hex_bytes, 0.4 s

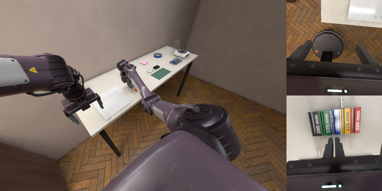R -116 541 637, 12 98 13, 72 0 -70, 4. L -256 392 256, 0 100 0, 70 0 72, 110. Camera 588, 0 72 69, 100 0 0

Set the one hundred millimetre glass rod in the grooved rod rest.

7D680B8247F481C7FFFEE800805800800800800000
